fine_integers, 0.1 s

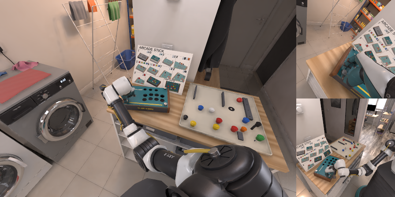R 582 -288 75, 0 1 -100, 80 -60 0, 13, tips 15 33 124, 24 61 125, 6 61 125, -10 41 58, -21 40 53. Base. Head -38 42. Camera 71 -55 611, 57 -46 -69, -61 -79 2
58167,-28768,7546,-27972,-14075,-148,1276,1467,3325,12374,2400,6101,12522,610,6100,12514,-955,4084,5812,-2124,3986,5262,0,0,0,-6618,7331

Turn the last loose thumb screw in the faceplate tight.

58217,-28592,7663,-30603,-7042,75,50,1737,4823,11873,2263,5400,12307,578,5264,12185,-1055,4184,5612,-2095,4005,5226,-4,-1,-1,-6608,7329
